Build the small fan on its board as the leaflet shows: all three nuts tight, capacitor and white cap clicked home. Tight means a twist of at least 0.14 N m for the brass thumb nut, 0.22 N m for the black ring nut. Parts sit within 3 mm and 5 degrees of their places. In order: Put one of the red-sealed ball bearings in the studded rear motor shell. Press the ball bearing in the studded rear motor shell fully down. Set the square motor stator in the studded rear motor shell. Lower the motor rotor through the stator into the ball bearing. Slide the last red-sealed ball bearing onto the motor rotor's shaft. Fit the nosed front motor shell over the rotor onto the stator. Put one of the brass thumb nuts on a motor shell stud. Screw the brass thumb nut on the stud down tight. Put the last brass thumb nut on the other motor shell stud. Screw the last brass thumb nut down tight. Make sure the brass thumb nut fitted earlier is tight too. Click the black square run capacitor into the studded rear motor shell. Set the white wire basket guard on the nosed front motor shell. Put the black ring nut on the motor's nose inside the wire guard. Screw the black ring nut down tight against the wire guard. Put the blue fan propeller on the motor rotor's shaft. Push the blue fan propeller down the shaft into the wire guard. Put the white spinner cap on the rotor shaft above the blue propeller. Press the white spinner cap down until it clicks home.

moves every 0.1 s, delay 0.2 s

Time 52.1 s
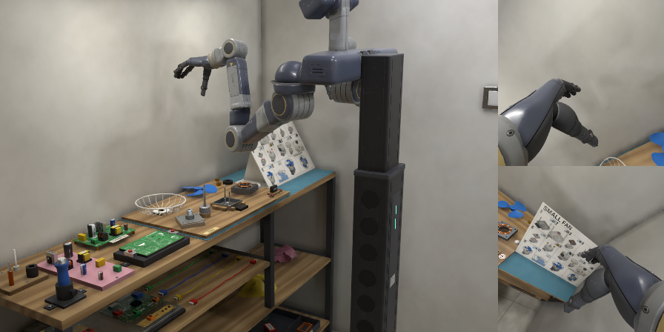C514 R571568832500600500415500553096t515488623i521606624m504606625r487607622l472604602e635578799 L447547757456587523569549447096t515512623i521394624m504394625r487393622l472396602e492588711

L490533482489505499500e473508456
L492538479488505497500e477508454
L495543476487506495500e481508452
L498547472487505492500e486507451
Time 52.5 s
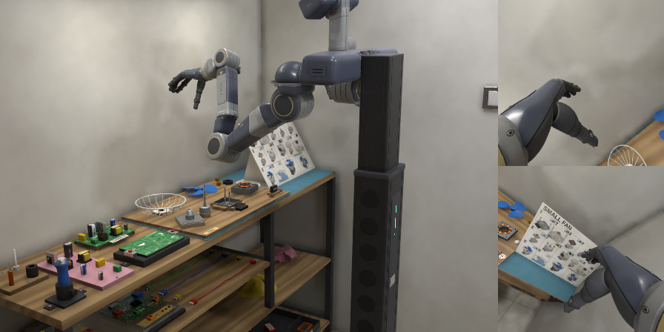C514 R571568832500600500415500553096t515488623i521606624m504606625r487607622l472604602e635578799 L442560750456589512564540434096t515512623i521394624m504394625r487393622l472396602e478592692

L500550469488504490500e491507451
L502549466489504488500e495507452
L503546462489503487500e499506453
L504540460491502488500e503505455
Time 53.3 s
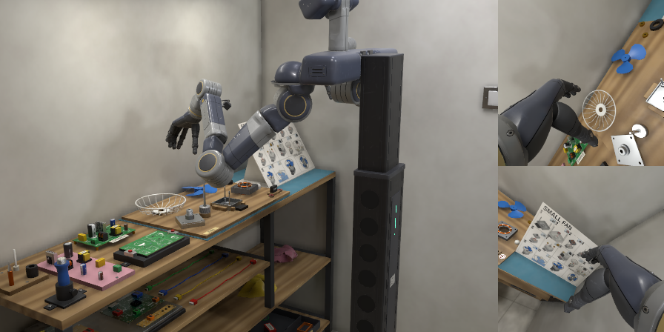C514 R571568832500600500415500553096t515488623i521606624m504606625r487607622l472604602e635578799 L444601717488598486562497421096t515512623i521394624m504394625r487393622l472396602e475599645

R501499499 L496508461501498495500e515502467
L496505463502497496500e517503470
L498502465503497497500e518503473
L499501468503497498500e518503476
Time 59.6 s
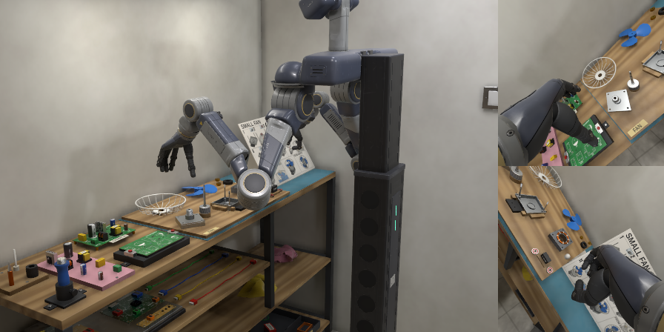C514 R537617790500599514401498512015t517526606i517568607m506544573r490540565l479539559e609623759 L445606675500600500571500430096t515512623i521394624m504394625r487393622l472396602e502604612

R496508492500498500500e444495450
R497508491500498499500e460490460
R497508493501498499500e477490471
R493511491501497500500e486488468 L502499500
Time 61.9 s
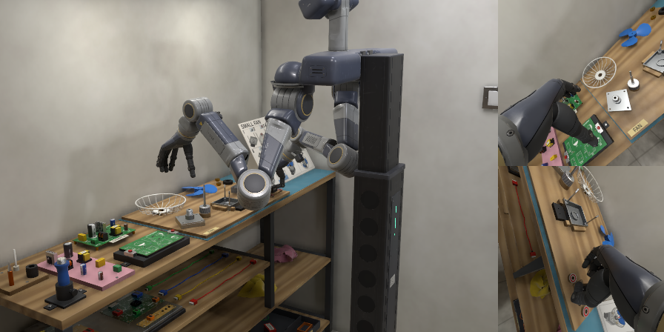C514 R518650766497598521401500487019t517523606i517571608m506544574r490540566l479539560e578605695 L445606675500600500571500430096t515512623i521394624m504394625r487393622l472396602e502604612

R501499501
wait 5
L502499501
L502499502
hold
hold
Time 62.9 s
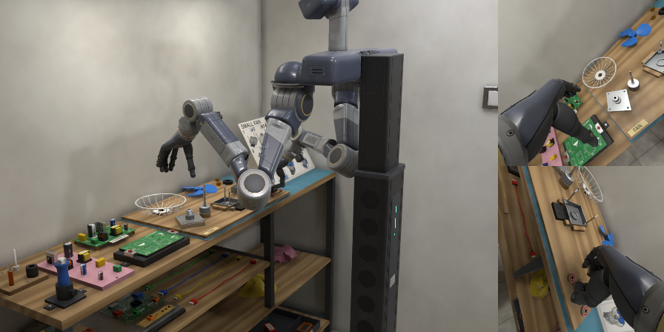C514 R519649767497598521401500487019t517523606i517571608m506544574r490540566l479539560e578605695 L445606675500600500571500430096t515512623i521394624m504394625r487393622l472396602e502604612

hold
R502507500
R502514501
R502515501
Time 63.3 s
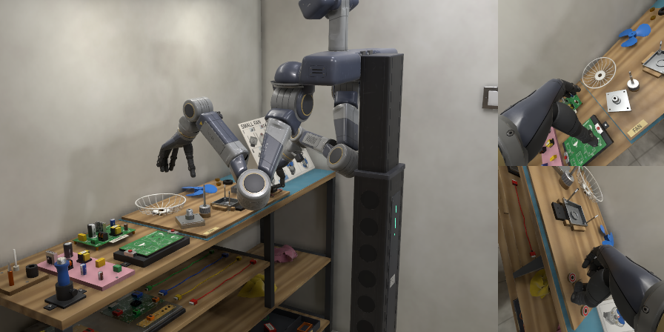C514 R518650767497598521401500487019t517523606i517571608m506544574r490540566l479539560e578605695 L445606675500600500571500430096t515512623i521394624m504394625r487393622l472396602e502604612

R502514501e500499499
R501513500e496497498
R501511500e494497497
R501506500e496498498
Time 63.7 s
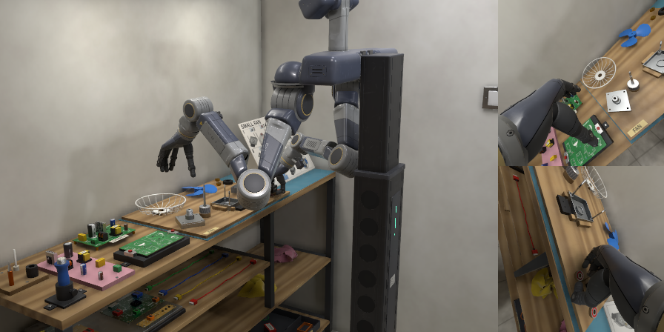C514 R519657767497598521401500487019t517523606i517571608m506544574r490540566l479539560e578605695 L445606675500600500571500430096t515512623i521394624m504394625r487393622l472396602e502603612

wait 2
R502502500
R502501500t501504501i500497502
Rt501505500i500496501
hold
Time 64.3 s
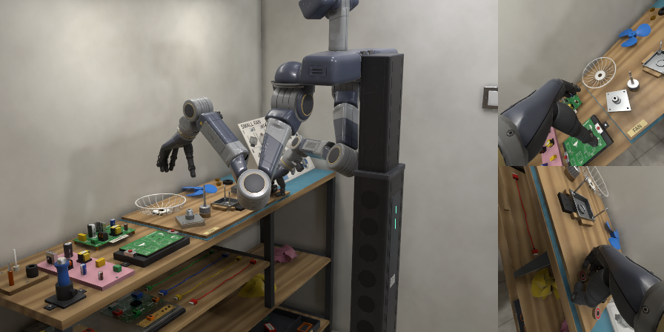C514 R519658767497598521401500487018t517524606i517570607m506544574r490540566l479539560e577604694 L445606675500600500571500430096t515512623i521394624m504394625r487393622l472396602e502604612

Ri500496501
Rt500501500i500496501
Rt500501500i500496501
Rt500502500i500496501
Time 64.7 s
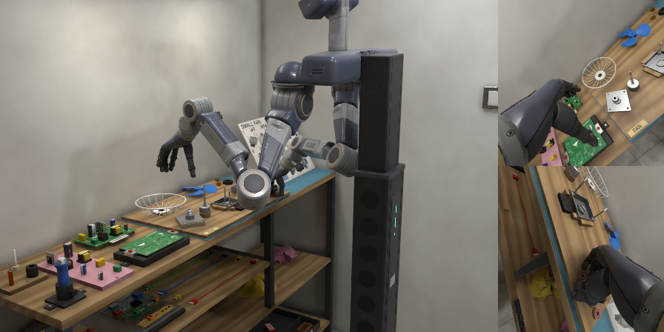C514 R519658767497598521401500487012t518528606i517567607m506544574r490540566l479539560e577604694 L445606675500600500571500430096t515512623i521394624m504394625r487393622l472396602e502604612

Rt500503500i500496501
Rt500500501i500500501
Rt500501499i500499499r500500499l500500499
Rt500502498i500497499m500500497r500500497l500500497
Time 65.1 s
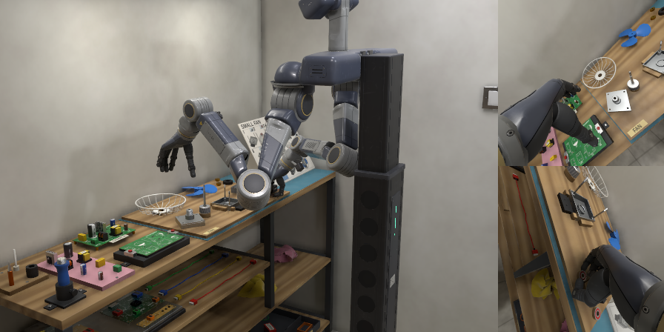C514 R518658767497598521401500487008t517530606i518563607m506544574r490540566l479539560e577604694 L445606675500600500571500430096t515512623i521394624m504394625r487393622l472396602e502604612

Rl501500497
R502500500t501503499m500500497r500500497
R502497500m500500497r500500497l501501498
R502493500t500503499i500496499m500500497l500500498
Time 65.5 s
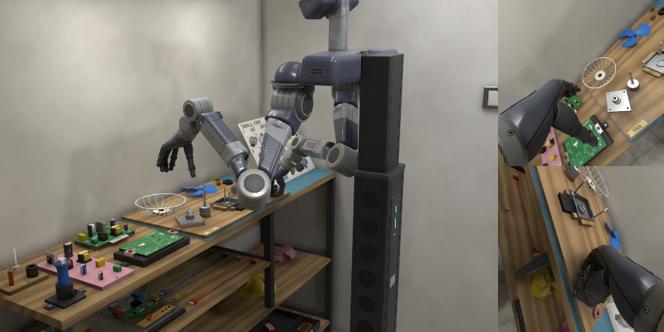C514 R519658767497598521401500487008t517530606i518563607m507544572r490540564l479539557e577604694 L445606675500600500571500430096t515512623i521394624m504394625r487393622l472396602e502604612

R501488501i501496499m500500497r500500497l500500498
R501486500t500501499i501497499m500500497r499501498l500501498
R501485500m500500499l500501499e497498499
R501485500i500497499r500502500e496498499
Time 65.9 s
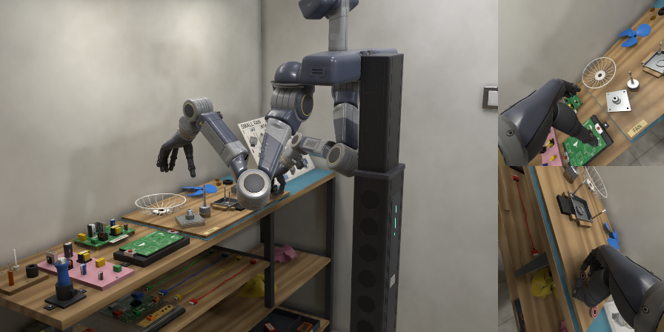C514 R519655767497598521401500487008t518531606i518563608m507544568r491540560l479539555e577604694 L445606675500600500571500430096t515512623i521394624m504394625r487393622l472396602e502604612

R502491500m500500501r500501501l500500501
R501497500
hold
hold
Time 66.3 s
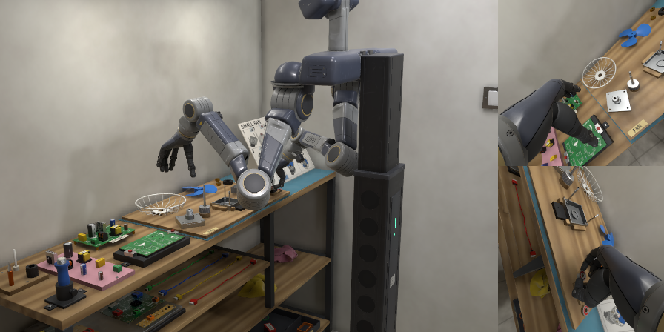C514 R519650767497598521401500487008t518531606i518563608m507544567r490541560l479540554e576603694 L445606675500600500571500430096t515512623i521394624m504394625r487393622l472396602e502604612

hold
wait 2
R493496496500499500500
R483493491500498500500
R472489486501497500500e492497499
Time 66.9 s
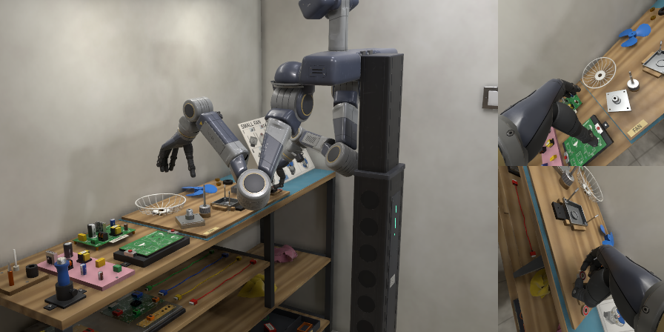C514 R517649766497598521401500486008t518531606i518563608m507544567r490541560l478540555e576604694 L445606675500600500571500430096t515512623i521394624m504394625r487393622l472396602e502604612

R464486483501496499500e486495499
R460484481501496499500e483494499
R459484479501496500500e481491498
R458484478501495500500e479489498
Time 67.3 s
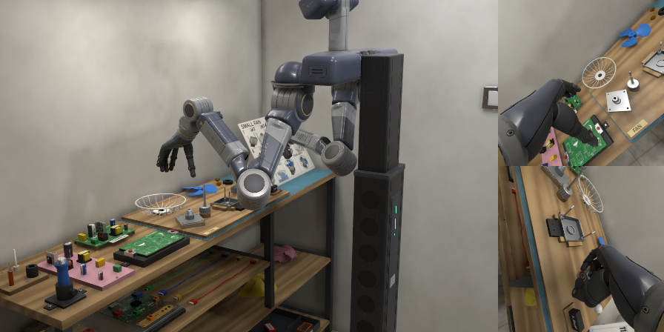C514 R504644760498598521402502482008t518531606i518563608m507544567r490541560l478540555e572603694 L445606675500600500571500430096t515512623i521394624m504394625r487393622l472396602e502604612

R459485476501495500500e481489499
R464494471501495500500e494500503 L502499500
R470505468501495500500e502505504
R482521476501496500500t499501500i501497498m500500501
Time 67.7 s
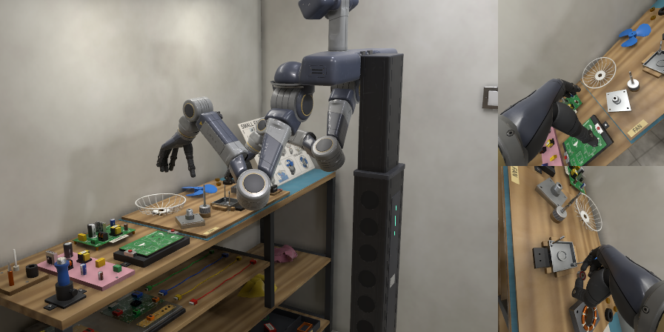C514 R485638749497597523403503475008t518531606i518563608m507544567r490541560l478540555e564598693 L445606675500600500571500430096t515512623i521394624m504394625r487393622l472396602e502604612

R491532487500496500500
R497531494500497500500i501496498
R500522498500498501500t500503499m500500499r500500499
R501511499m500500498l500500499
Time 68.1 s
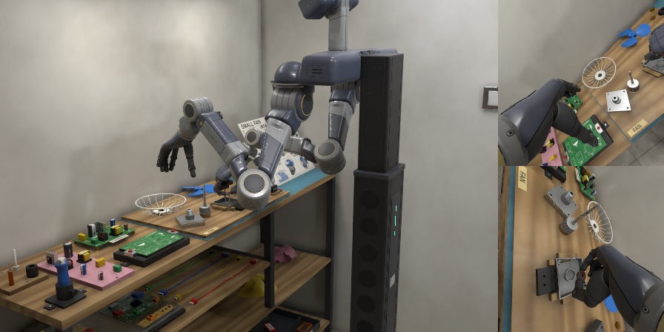C514 R478648740497597524405505469008t518530607i518562607m507544568r490541560l478540555e565601695 L445606675500600500571500430096t515512623i521394624m504394625r487393622l472396602e502604612

Rt500502499i500497499m500500499
Rl501500500
Rm500500501r500500501
hold
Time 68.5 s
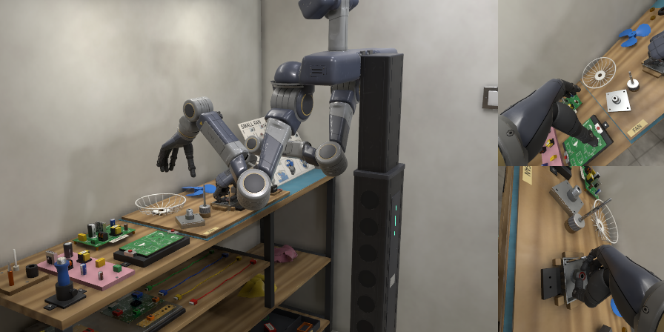C514 R477653740496597524406504467008t518530607i518562607m507544567r490541559l478540554e567603697 L445606675500600500571500430096t515512623i521394624m504394625r487393622l472396602e502604612

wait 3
R500500500498501495500
R499501500497502491500
R499502500498501493500
R501503501499500496500
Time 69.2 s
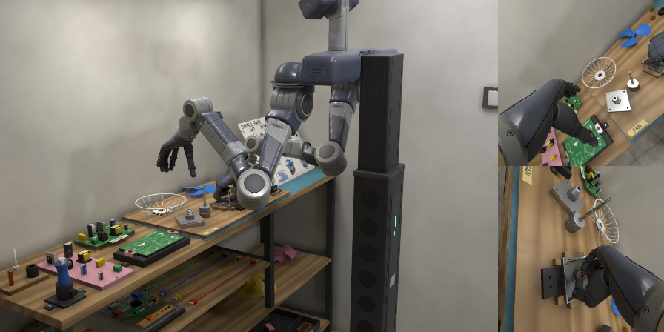C514 R477653740501598522406508468008t518530607i518562607m507544568r490541560l479540554e562601697 L445606675500600500571500430096t515512623i521394624m504394625r487393622l472396602e502604612

R502503500
R502504500
hold
R501501500
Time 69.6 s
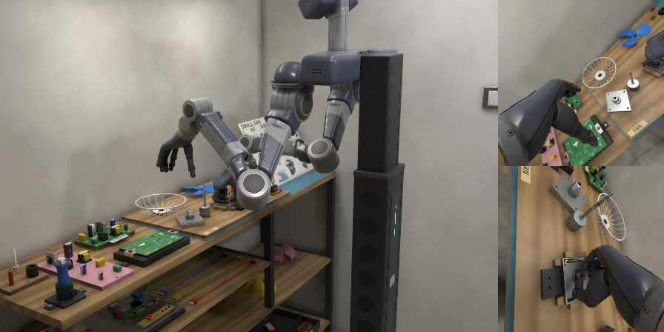C514 R477654740507598521406513469008t518530607i518562607m507544568r490541560l479540554e560601697 L445606675500600500571500430096t515512623i521394624m504394625r487393622l472396602e502604612

hold
hold
Rt500504498
Rt500503498r500500499
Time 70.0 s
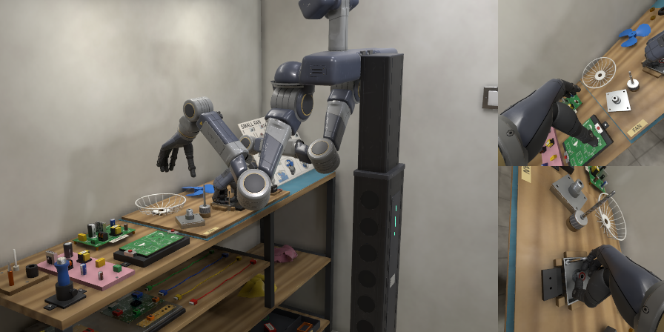C514 R477655740507598521406513469008t518530607i518562607m507544568r490541560l479540554e560601697 L445606675500600500571500430096t515512623i521394624m504394625r487393622l472396602e502604612

R501500500t500501500i500499500r500500499
Rt500499500i500501500r500500501
Rt500497500i500502500r500500501
Rt500496500i500504500
Rt499496500i499505500
Rt500497500i499505501
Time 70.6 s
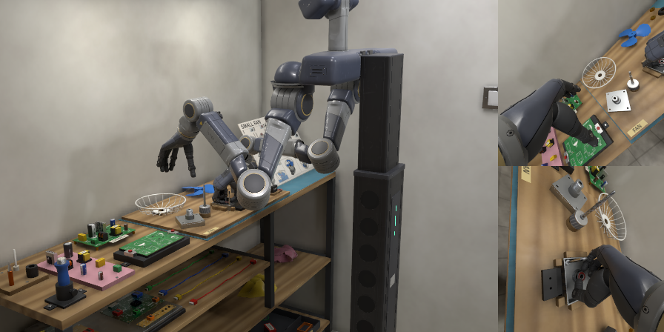C514 R477655740507598521406513469010t518528607i518562606m507544568r490541561l479540554e560601697 L445606675500600500571500430096t515512623i521394624m504394625r487393622l472396602e502604612

Ri499505501
R501499500i499505501
R501494500
R500490499
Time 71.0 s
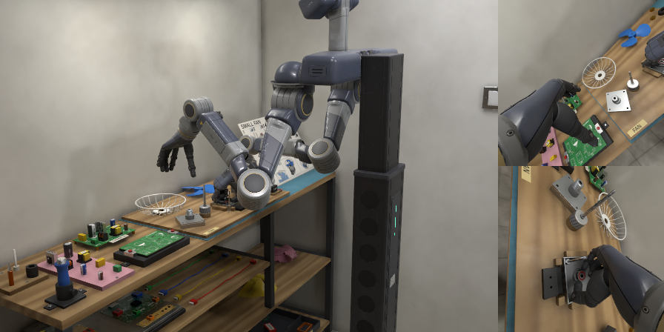C514 R477655740507598521406513469016t517524607i517566607m507544568r490541561l479540554e560601697 L445606675500600500571500430096t515512623i521394624m504394625r487393622l472396602e502604612

Rm500500501r500500501l500500501
R502497501t500501499i500499500m500500504r500500502l500500502
Rm500500505l500500503
Rm500500504r500500502
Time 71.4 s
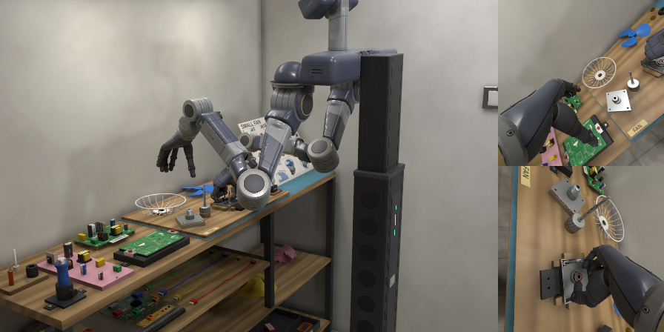C514 R477652739507598521406513469018t518524607i517569607m507544568r490541561l479540555e560600696 L445606675500600500571500430096t515512623i521394624m504394625r487393622l472396602e502604612

Rm500500503r500500502
Rl500499501
Rr500500502
Rl500499501
Rl500500501
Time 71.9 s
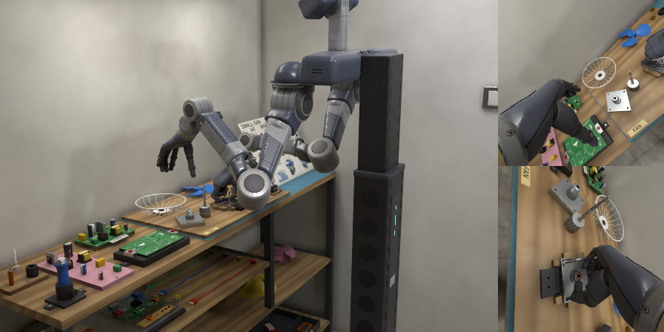C514 R477652740507598521406513469016t518525606i517568607m507544574r490541565l478539558e560600696 L445606675500600500571500430096t515512623i521394624m504394625r487393622l472396602e502604612

Rr500499501
hold
Rt500504500i500496501
Rt500505500
Ri501495500
Ri501495500
Rt500502500i501495500
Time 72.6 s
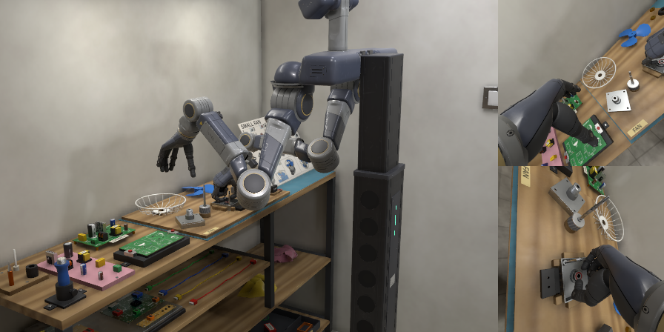C514 R477652740507598521406513469010t518529606i517565608m507544574r491540566l478540559e560600696 L445606675500600500571500430096t515512623i521394624m504394625r487393622l472396602e502604612

Rt500502500i500495500
Rt500503500i500495500
Rt500503500i500495500
Rt500503500i501495500
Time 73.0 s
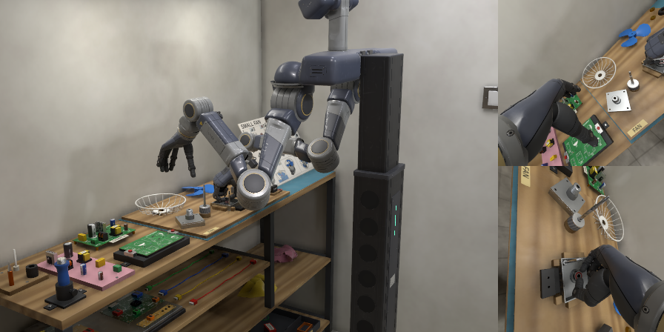C514 R477652740507598521406513469004t518532607i518559608m507544574r491540566l478540559e560600696 L445606675500600500571500430096t515512623i521394624m504394625r487393622l472396602e502604612

Rt500503500i501495500
Rt500503500
Rt500504500
R501500501t500504500
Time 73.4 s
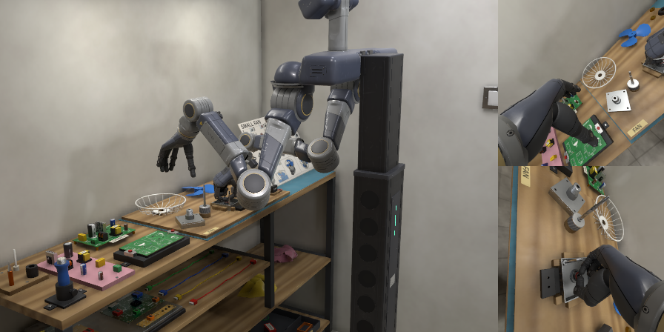C514 R477652740507598521406513469000t518536607i519552608m507544574r491540566l478540559e560600696 L445606675500600500571500430096t515512623i521394624m504394625r487393622l472396602e502604612

R503502505t500504500
R504505508t500505499i500499499
R504507506t500502498i500496498
R502507501t501504497i501495497m500500497r500500497l501500497
